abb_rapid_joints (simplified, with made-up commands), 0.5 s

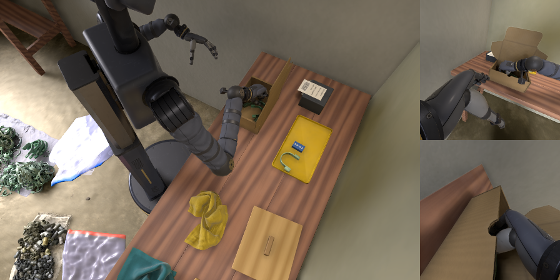R joints 15 24 -44 107 -12 -64 20, 534 -130 820, 34 -32 -88, 88 44 18, 0, tips 14 34 125, 17 51 126, 7 44 67, -10 41 60, -21 40 54. L joints -9 39 -1 124 85 -60 6, 383 142 948, -20 -72 -66, -91 39 -14, 96, tips 15 12 123, 21 -106 124, 4 -106 125, -13 -107 122, -28 -105 102. Torso joints 736. Base. Camera -61 -675 1915, 22 40 -89, 85 -53 -3
T_ROB_R: MoveAbsJ [15.4,24.1,-44.0,106.8,-12.0,-64.3,20.2], v10, fine, tool0;
T_ROB_R: g_MoveTo 0.0;
T_ROB_R: Set_thumb [14.0,33.7,124.7];
T_ROB_R: Set_index [16.6,51.2,125.6];
T_ROB_R: Set_middle [6.5,44.1,67.5];
T_ROB_R: Set_ring [-9.6,41.1,60.0];
T_ROB_R: Set_little [-21.2,40.4,54.4];
T_ROB_L: MoveAbsJ [-9.3,38.6,-0.7,123.5,84.9,-59.8,6.1], v10, fine, tool0;
T_ROB_L: g_MoveTo 96.0;
T_ROB_L: Set_thumb [15.2,12.0,123.1];
T_ROB_L: Set_index [21.1,-105.9,124.2];
T_ROB_L: Set_middle [4.0,-106.3,125.3];
T_ROB_L: Set_ring [-12.5,-106.9,121.5];
T_ROB_L: Set_little [-28.2,-104.5,102.1];
Set_torso [735.6];
Set_base [0.0,0.0,0.0];

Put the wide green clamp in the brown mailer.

T_ROB_R: g_MoveTo 19.0;
T_ROB_R: Set_thumb [15.4,20.4,123.4];
T_ROB_R: Set_index [14.9,64.2,125.7];
T_ROB_R: Set_middle [6.5,43.1,72.8];
T_ROB_R: Set_ring [-9.6,41.0,63.9];
T_ROB_R: Set_little [-21.2,40.3,57.8];
